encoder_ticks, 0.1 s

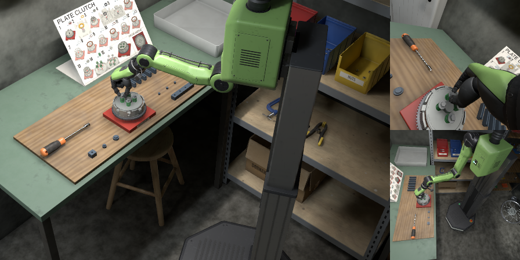R joints 9 3 93 -65 6, 542 -182 977, 0 0 -100, 100 -9 0, 2, tips 15 34 124, 16 58 125, 7 44 69, -10 41 62. Torso joints 928. Base. Camera -66 1321 2317, 15 -71 -69, -97 -24 4
2152,2084,3105,1306,2111,2,15,34,124,16,58,125,7,44,69,-10,41,62,928,0,0,2048

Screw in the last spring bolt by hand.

2153,2084,3104,1307,2111,8,12,30,124,18,62,125,7,44,72,-10,41,65,928,0,0,2048
